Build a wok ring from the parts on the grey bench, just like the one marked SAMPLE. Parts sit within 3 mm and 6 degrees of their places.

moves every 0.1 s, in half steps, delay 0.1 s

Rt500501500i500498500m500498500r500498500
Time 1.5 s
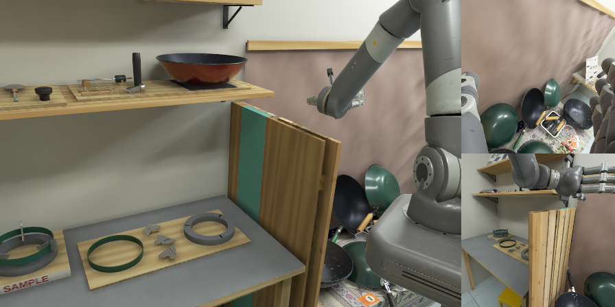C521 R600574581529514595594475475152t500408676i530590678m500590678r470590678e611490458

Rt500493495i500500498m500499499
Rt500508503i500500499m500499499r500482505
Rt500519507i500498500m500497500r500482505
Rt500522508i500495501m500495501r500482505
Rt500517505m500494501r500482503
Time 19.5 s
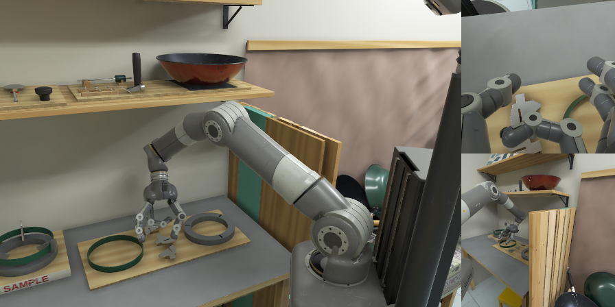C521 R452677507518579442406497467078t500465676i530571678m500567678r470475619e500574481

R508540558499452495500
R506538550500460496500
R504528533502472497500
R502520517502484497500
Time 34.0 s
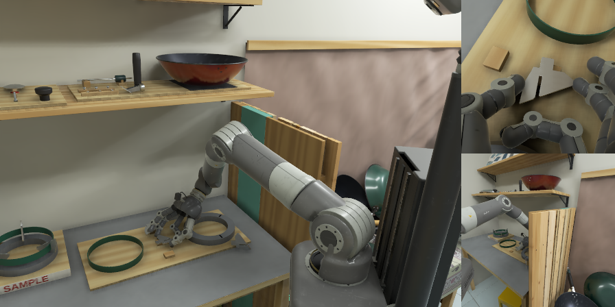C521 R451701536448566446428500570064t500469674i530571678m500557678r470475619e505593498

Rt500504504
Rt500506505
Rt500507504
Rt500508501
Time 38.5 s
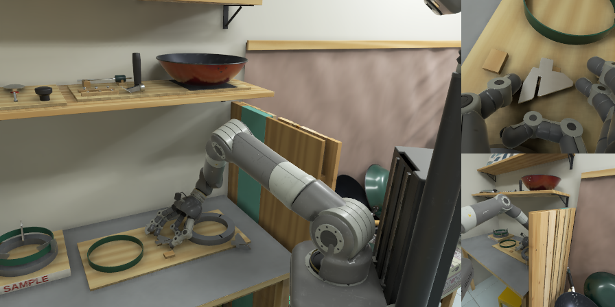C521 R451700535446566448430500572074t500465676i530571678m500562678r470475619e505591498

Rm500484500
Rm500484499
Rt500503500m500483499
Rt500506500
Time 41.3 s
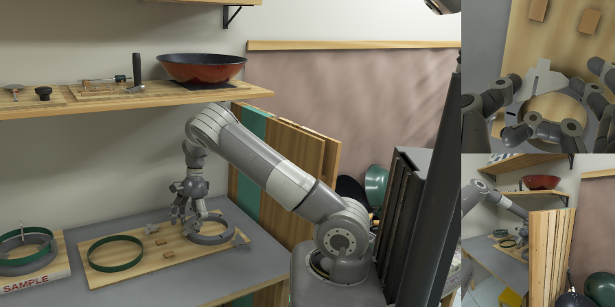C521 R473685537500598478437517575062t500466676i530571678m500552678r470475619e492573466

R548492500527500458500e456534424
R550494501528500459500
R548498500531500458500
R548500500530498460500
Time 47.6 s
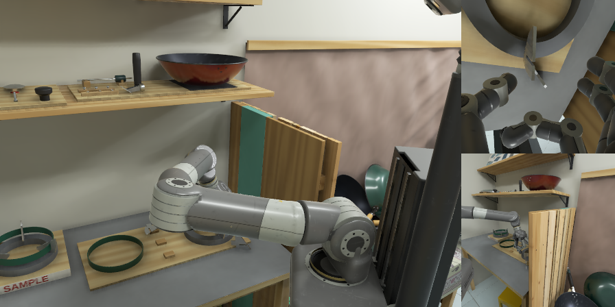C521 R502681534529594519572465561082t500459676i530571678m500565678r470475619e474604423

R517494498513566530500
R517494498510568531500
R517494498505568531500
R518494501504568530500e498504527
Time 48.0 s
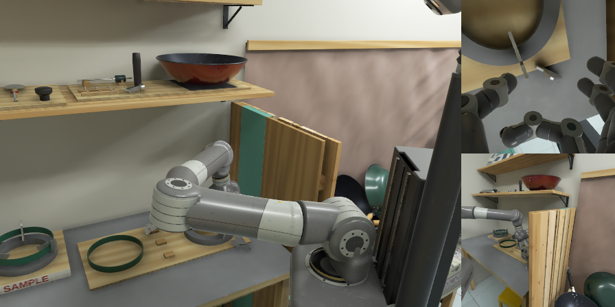C521 R506680534515598516598483512082t500459676i530571678m500565678r470475619e474605426

R519496499502570529500e498508527
R517498498499570530500e499504530
R517498498496568528500
R519498499494568527500
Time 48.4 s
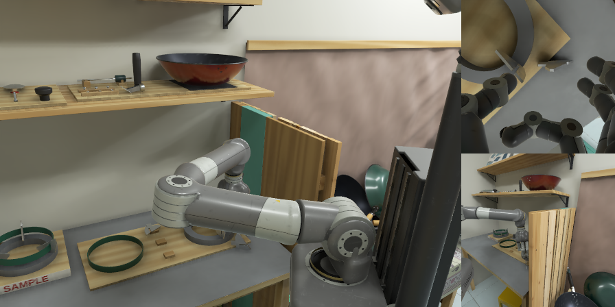C521 R509679534500599513591505459082t500459676i530571678m500565678r470475619e473606432

R519498499491568527500
R519500499487570527500
R519502499483568525500e505498547
R519502499483568525500
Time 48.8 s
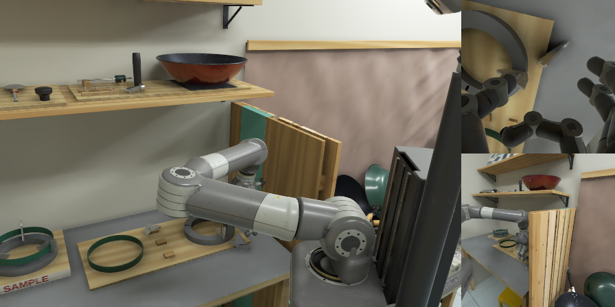C521 R513679533485599508554515417082t500459676i530571678m500565678r470475619e474605441

R518504501482568524500
R519506499478566522500
R518508501476560521500
R514510499477554519500
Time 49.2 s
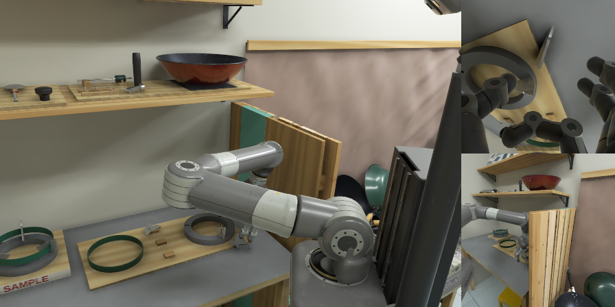C521 R517680533471596505502506400082t500459676i530571678m500565678r470475619e476605451

R510514499483538513500
R507514500492520507500
R503508499496508502500
R500502500
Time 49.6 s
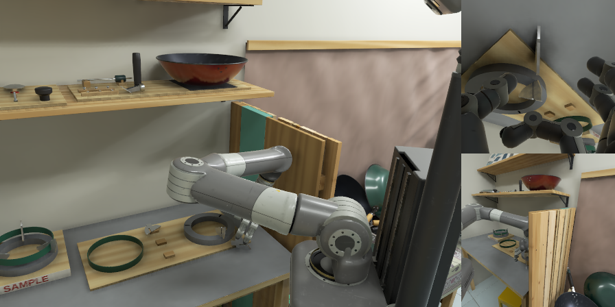C521 R519683533464593503477494403082t500459676i530571678m500565678r470475619e477605459

R500500500500500500500
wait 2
Rt500517500m500483500
Rm500484501
Rt500515500m500485501
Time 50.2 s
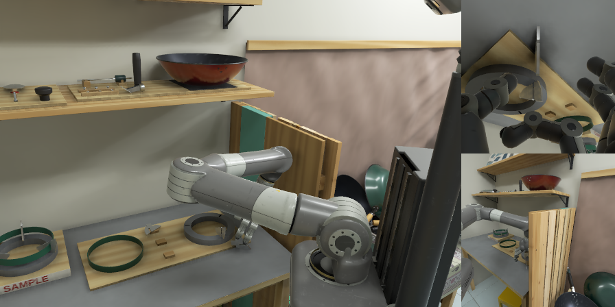C521 R519683533464593503477494403076t500462676i530571678m500561678r470475619e478605459

Rm500488501
Rm500488501
Rm500488501
Rt500501500m500488500
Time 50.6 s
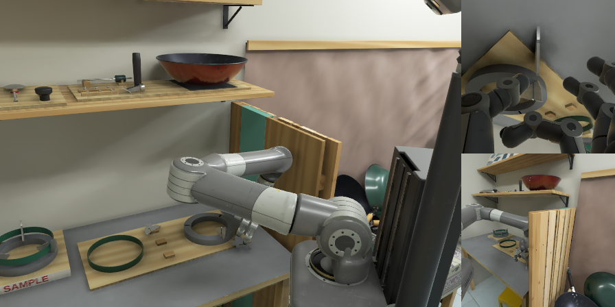C521 R519683533464593503477494403043t500476676i530571678m500543679r470475619e478605459

Rm500488499
Rm500488499
Rm500488499
Rm500492499
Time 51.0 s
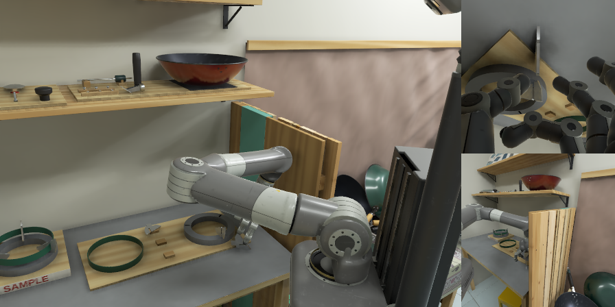C521 R519683533464593503477494403030t500477676i530571678m500530679r470475619e478605459

hold
R500502500
R500510500499500502500
R499518497
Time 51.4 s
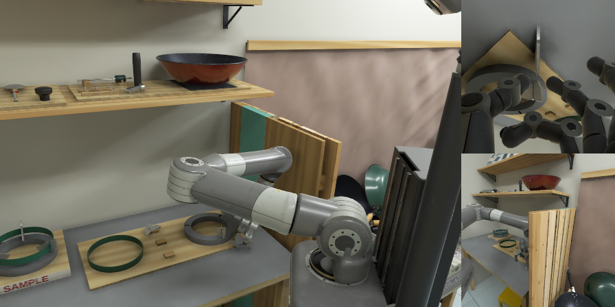C521 R519683533464593503477494403020t500477676i530571678m500521678r470475619e477605459

R499528497499500502500e498522503
R499538497e499532506
R500544500e499538506
R502546501e496540502
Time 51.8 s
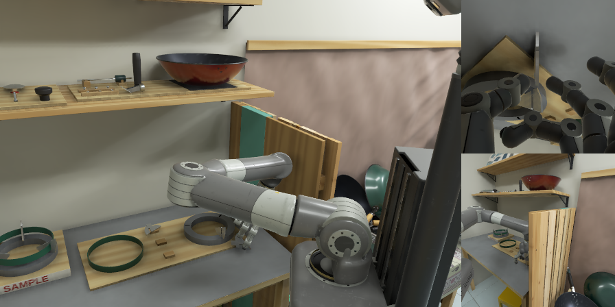C521 R518689533463593502477493403020t500477676i530571678m500521678r470475619e477610460

R502536501
R500522500
R500512500
R501506498
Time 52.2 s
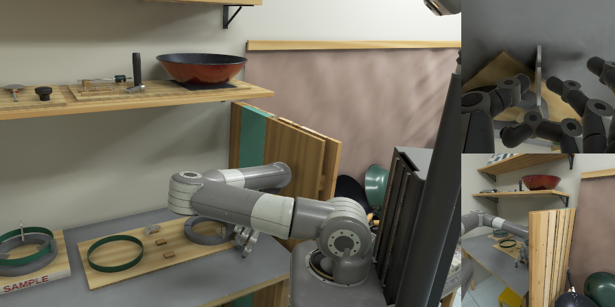C521 R518697533463593502477493403020t500477676i530571678m500521678r470475619e477616461

hold
R500500500
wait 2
Rt500508500m500492501
Rm500486496
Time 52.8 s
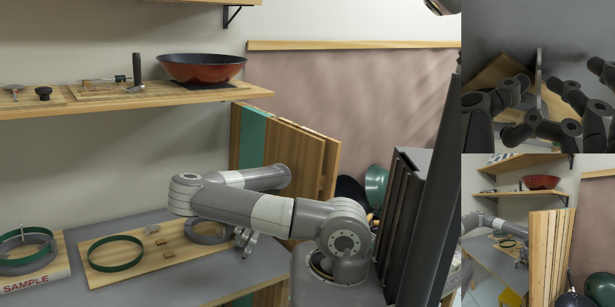C521 R518698533463593502477493403020t500477676i530571678m500521678r470475619e477617461

Rm500485495
Rm500487494
Rt500502500m500490495
Rt500504499m500486493
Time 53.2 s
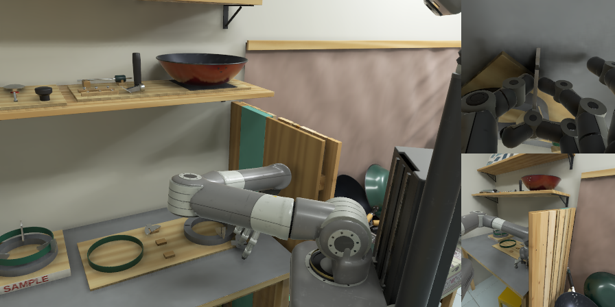C521 R518698533463593502477493403002t500483676i530571678m500508675r470475619e477617461

Rt500506498m500485492
Rt500509497
Rt500511496m500485492
Rt500513495
Rt500515494
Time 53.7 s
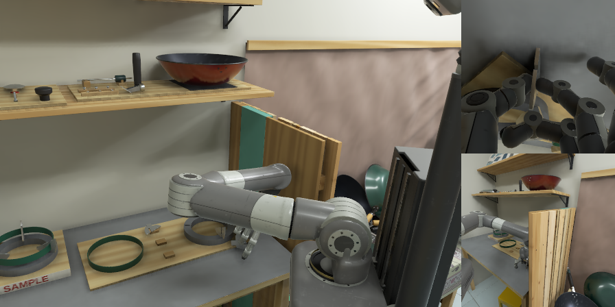C521 R518698533463593502477493403000t500483677i530571678m500506674r470475619e477617461

hold
hold
R500494500
R501488498
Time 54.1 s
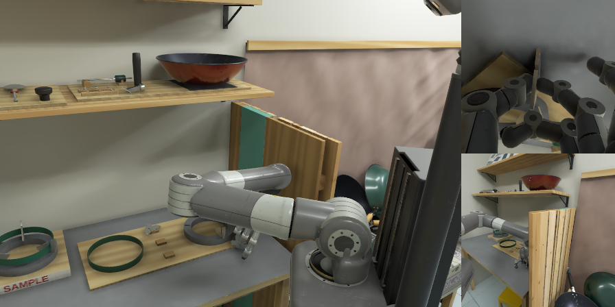C521 R518698533463593502477493403000t500484676i530571678m500507674r470475619e477617461

R501482494502498501500
R502472489502494501500
R496444486507480504500
R487420486513464505500
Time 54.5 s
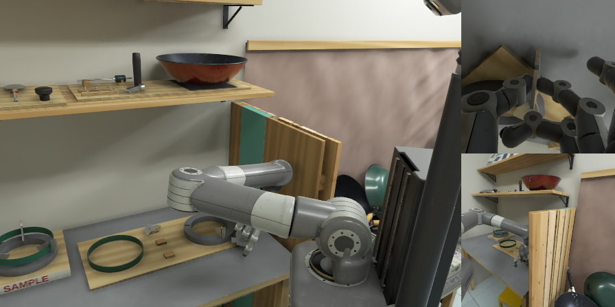C521 R519692531462592502481494402000t500484676i530571678m500507674r470475619e477613460

R475420490518450508500
R467432497522442510500
R464446507525438512500e524420498
R462456510527436513500
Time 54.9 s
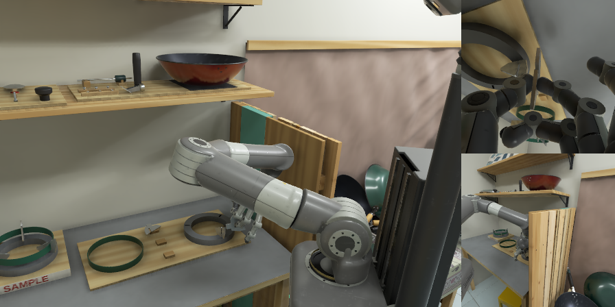C521 R512676530455589500520510403000t500484676i530571678m500507674r470475619e480592457

R461466512529436514500
R461472515530438515500
R462478517533440515500
R461482519535440516500
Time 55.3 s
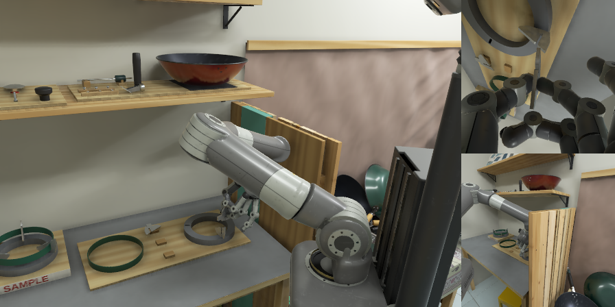C521 R504669533446584496561535429000t500484676i530571678m500507674r470475619e487577459

R461488519537440517500e529466521
R463490520538442518500e527474525
R463494520540444519500
R464498523540444519500
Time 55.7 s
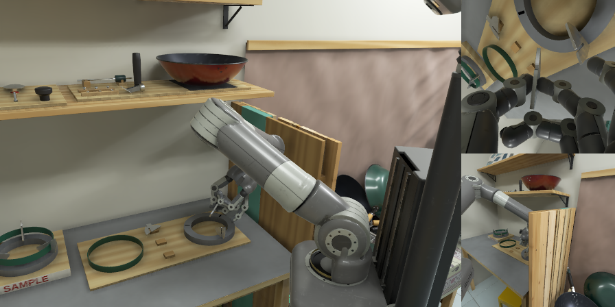C521 R495666537438578493577558475000t500484676i530571678m500507674r470475619e494569464

R465502524542444520500
R467506525544446521500
R467510525546448520500
R466512527546450520500e517510538
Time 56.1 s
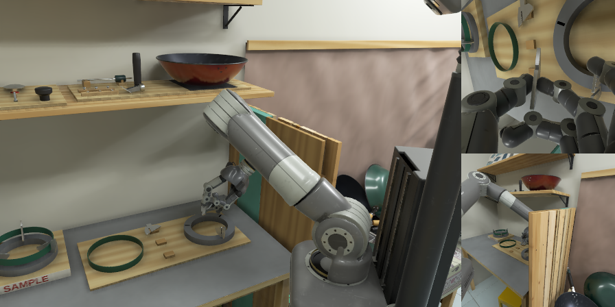C521 R486667542431571489566569529000t500484676i530571678m500507674r470475619e501565472

R468516528547452523500
R468520528549452524500
R470524529550454522500
R471528530550456522500
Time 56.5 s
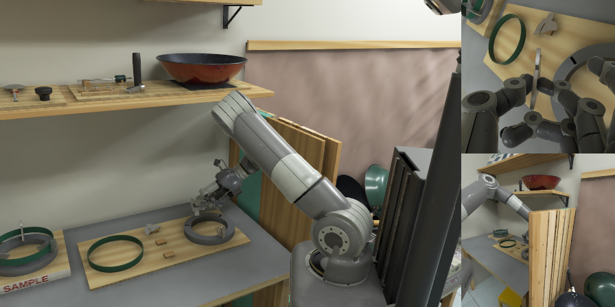C521 R479671549424563486535558574000t500484676i530571678m500507674r470475619e506568482

R471534530551458523500
R475540532551458523500
R477544528548464521500e512548546
R481546526542470520500
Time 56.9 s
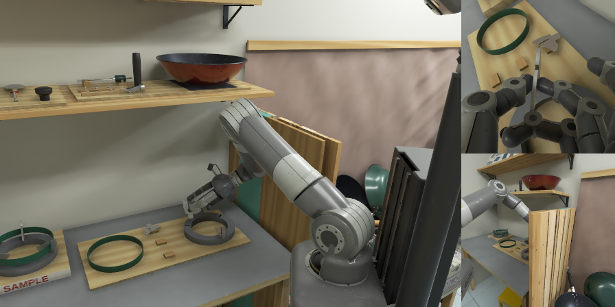C521 R473678554419557483502532595000t500484676i530571678m500507674r470475619e510575493

R488538516529482514500
R498528508515492506500
R499516502
R499506502502500501500
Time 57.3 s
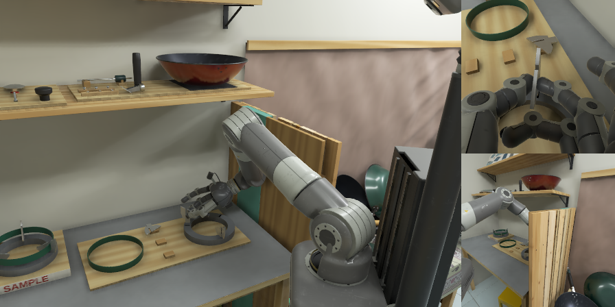C521 R470686558417552481483508598000t500484676i530571678m500507674r470475619e512583500

R500502500
hold
hold
hold
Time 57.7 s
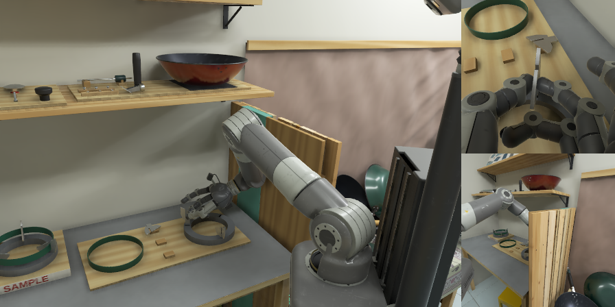C521 R470687559416551482483508598000t500484676i530571678m500507674r470475619e512584501

hold
R501502498503500499500
R499506497
R499508497
R500508500
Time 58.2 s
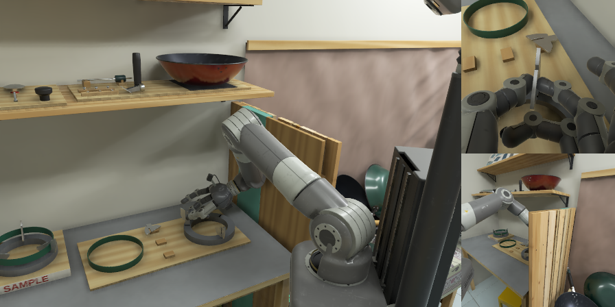C521 R470687558416552482484507598000t500484676i530571678m500507674r470475619e512584500

R502506501
hold
R500502500
R500502500
